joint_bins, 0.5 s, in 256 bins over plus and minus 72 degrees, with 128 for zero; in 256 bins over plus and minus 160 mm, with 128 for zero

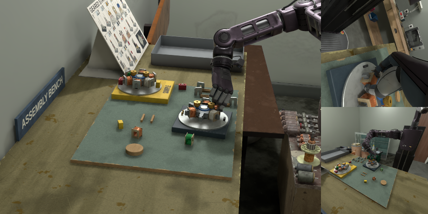R joints 85 80 -105 101 130 -63 -122, 384 -291 62, 31 17 -94, -47 88 0, 11, tips 14 22 104, 13 53 105, 6 38 52, -9 36 47, -19 36 43. Torso joints 677. Base. Camera 245 1136 734, 19 -88 -43, -97 -22 3

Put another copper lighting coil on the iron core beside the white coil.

128 129 128 129 128 128 128 44 128 113 131 126 143 132 128 128 128 128 128 128 128 128 128 128 128 128 128
